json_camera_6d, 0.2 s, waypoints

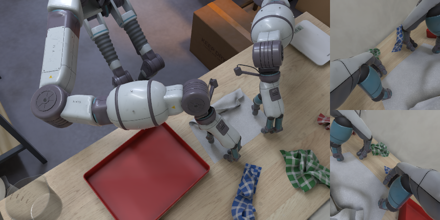R 190 124 981, 0 50 87, 77 56 -32, 52, tips 21 22 153, 30 94 155, 6 94 155. L 346 37 1031, 0 50 86, -37 -80 47, 52, tips 21 -22 153, 30 -94 155, 6 -94 155. Base. Camera 1790, 0 -50 -87
{"right": {"position": [0.190, 0.124, 0.981], "rotation": [0.644, -0.664, 0.380, 0.765, 0.557, -0.323], "gripper": 0.052, "thumb": [0.021, 0.022, 0.153], "index": [0.030, 0.094, 0.155], "middle": [0.006, 0.094, 0.155]}, "left": {"position": [0.346, 0.037, 1.031], "rotation": [-0.929, 0.320, -0.186, -0.371, -0.803, 0.468], "gripper": 0.052, "thumb": [0.021, -0.022, 0.153], "index": [0.030, -0.094, 0.155], "middle": [0.006, -0.094, 0.155]}, "base": [0.000, 0.000, 0.000]}

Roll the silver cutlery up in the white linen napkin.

{"right": {"position": [0.190, 0.126, 0.987], "rotation": [0.644, -0.664, 0.380, 0.765, 0.557, -0.324], "gripper": 0.052, "thumb": [0.021, 0.022, 0.153], "index": [0.030, 0.093, 0.154], "middle": [0.006, 0.093, 0.155]}, "left": {"position": [0.346, 0.040, 1.037], "rotation": [-0.929, 0.321, -0.186, -0.371, -0.802, 0.468], "gripper": 0.052, "thumb": [0.021, -0.021, 0.153], "index": [0.030, -0.094, 0.155], "middle": [0.006, -0.094, 0.155]}, "base": [0.000, 0.000, 0.000]}
